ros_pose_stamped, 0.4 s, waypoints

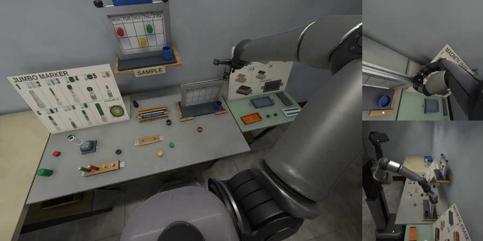R 562 -339 1006, -1 1 -100, 89 -46 -1, 18, tips 12 24 104, 20 55 105, 5 56 105, -8 36 47. Base. Head -12 59. Camera 117 -15 1411, 50 -10 -86, -20 -98 0
pose: {position: {x: 0.5616, y: -0.3387, z: 1.0064}, orientation: {x: -0.853, y: -0.522, z: 0.002, w: 0.006}}
gripper: {position: 0.0183}
thumb: {thumb_x: 0.0118, thumb_y: 0.0245, thumb_z: 0.1039}
index: {index_x: 0.0197, index_y: 0.0552, index_z: 0.1050}
middle: {middle_x: 0.0053, middle_y: 0.0557, middle_z: 0.1053}
ring: {ring_x: -0.0082, ring_y: 0.0360, ring_z: 0.0470}
base: {forward: 0.0000, left: 0.0000, turn_left: 0.000}
head: {pan: -0.206, tilt: 1.028}

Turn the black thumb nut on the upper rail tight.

pose: {position: {x: 0.5628, y: -0.3398, z: 1.0069}, orientation: {x: -0.998, y: -0.056, z: 0.000, w: -0.001}}
gripper: {position: 0.0034}
thumb: {thumb_x: 0.0137, thumb_y: 0.0391, thumb_z: 0.0991}
index: {index_x: 0.0188, index_y: 0.0492, index_z: 0.1030}
middle: {middle_x: 0.0054, middle_y: 0.0472, middle_z: 0.1023}
ring: {ring_x: -0.0082, ring_y: 0.0360, ring_z: 0.0469}
base: {forward: -0.0001, left: 0.0002, turn_left: 0.000}
